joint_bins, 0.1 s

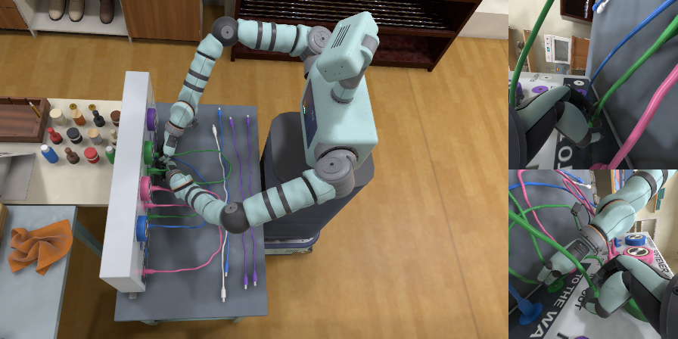R joints 101 26 -120 79 19 -7 54, 573 32 162, 57 0 -82, 0 100 0, 1, tips 15 27 90, 16 46 92, 5 36 62. L joints 70 34 -98 69 -13 3 49, 573 47 48, 57 -9 -81, 0 99 -11, 1, tips 14 -28 91, 16 -48 92, 5 -37 63. Torso joints 326. Base. Camera 413 653 1382, -13 -42 -90, -99 5 12

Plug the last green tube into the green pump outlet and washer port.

128 128 128 128 128 128 128 0 128 130 127 128 125 127 128 128 127 128 128 128 128 128 128 128 0 128 128 128 128 128 128 128 128 128 128 128 128 128
